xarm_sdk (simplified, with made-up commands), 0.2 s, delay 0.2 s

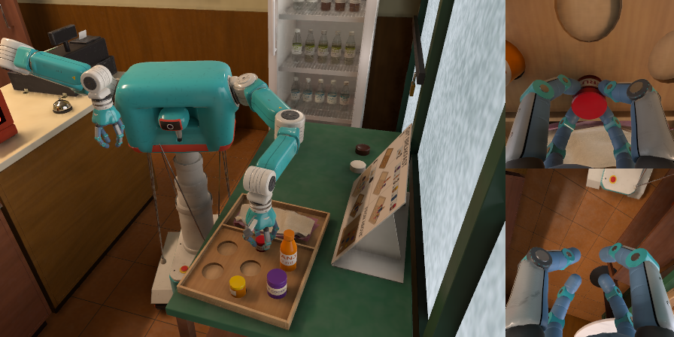R 330 -164 221, 0 -1 -100, 54 84 -1, 32, tips 0 -22 123, 23 0 123, 0 23 123, -23 0 123. L 612 321 42, 0 1 -100, 39 -92 0, 29, tips 0 21 122, 22 0 122, 0 -21 123, -20 0 123. Base. Camera 1438 333 841, -83 -3 -55, -2 100 -3
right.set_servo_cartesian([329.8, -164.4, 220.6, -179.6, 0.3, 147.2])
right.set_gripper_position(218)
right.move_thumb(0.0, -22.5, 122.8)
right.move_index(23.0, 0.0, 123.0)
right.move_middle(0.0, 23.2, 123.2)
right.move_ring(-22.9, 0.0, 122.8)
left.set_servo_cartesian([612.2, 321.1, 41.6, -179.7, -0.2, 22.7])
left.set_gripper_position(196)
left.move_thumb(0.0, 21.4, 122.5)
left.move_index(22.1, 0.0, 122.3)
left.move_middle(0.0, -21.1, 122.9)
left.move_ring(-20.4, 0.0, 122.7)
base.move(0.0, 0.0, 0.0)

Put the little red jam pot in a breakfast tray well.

right.set_servo_cartesian([329.6, -164.4, 220.9, -179.6, 0.2, 147.2])
right.move_index(23.5, 0.0, 123.6)
right.move_middle(0.0, 23.1, 123.3)
right.move_ring(-23.5, 0.0, 122.9)
left.set_servo_cartesian([612.0, 321.3, 41.7, -179.7, -0.3, 22.7])
left.set_gripper_position(223)
left.move_thumb(0.0, 23.9, 122.6)
left.move_index(24.6, 0.0, 122.7)
left.move_middle(0.0, -23.7, 123.2)
left.move_ring(-23.0, 0.0, 123.0)
